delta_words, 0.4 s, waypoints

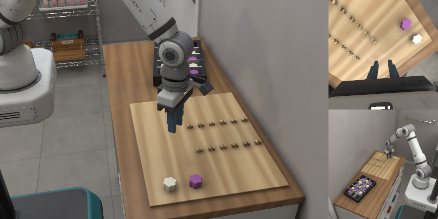R 24 617 810, 0 100 1, -48 1 -87, 27. Base. Camera 723, -1 57 82, 100 1 0

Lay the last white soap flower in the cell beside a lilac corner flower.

R left 18 down 23 near 138 tipnear 1 ccw 3 B500500500
